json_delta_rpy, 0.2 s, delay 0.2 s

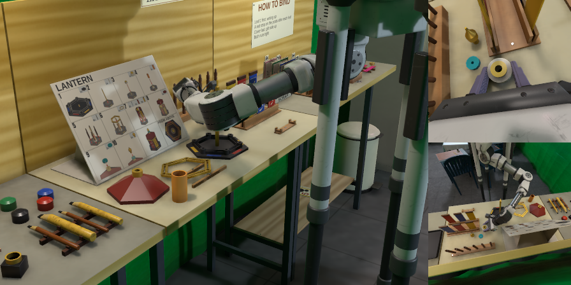R 711 91 20, 24 -67 -70, -94 -34 0, 47. Base. Camera -784 1062 677, 78 -50 -38, -54 -84 0

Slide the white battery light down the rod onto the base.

{"arm": {"position": {"x": -0.1, "y": 0.6, "z": 13.2}, "grip": 0.34}}
